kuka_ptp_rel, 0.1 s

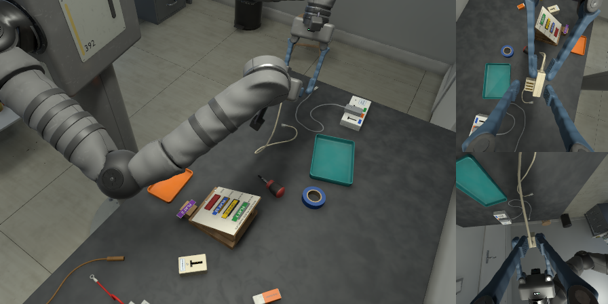R joints 59 13 -45 86 -126 92 -62, 577 106 239, 2 78 -63, -100 2 -1, 15. L joints 67 36 -49 87 -130 118 96, 590 151 225, 0 -47 -88, -100 0 0, 56. Camera 712 -576 792, -26 59 -77, 91 41 1

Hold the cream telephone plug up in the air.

R: PTP_REL {A1 0.00, A2 -0.17, A3 0.22, A4 -0.63, A5 0.49, A6 0.33, A7 0.28}
R: GRIP(0.3)
L: PTP_REL {A1 -1.08, A2 1.10, A3 2.01, A4 1.24, A5 1.20, A6 -1.35, A7 -0.44}
